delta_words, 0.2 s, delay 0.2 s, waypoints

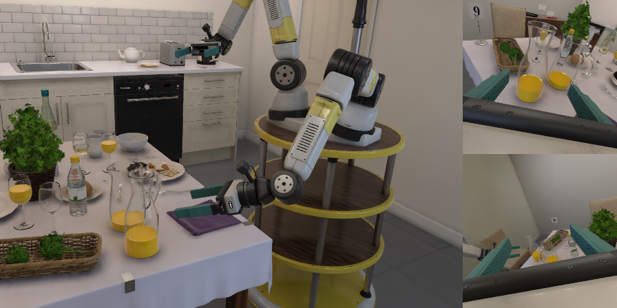R -134 188 1619, -38 7 -92, -91 11 39, 110. L -83 498 1013, -93 31 21, 23 1 97, 110. Camera 656, 2 33 94, 100 -6 0

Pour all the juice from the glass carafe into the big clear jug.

R right 1 tipaway 0 L left 42 down 39 near 6 cw 1 tipright 2
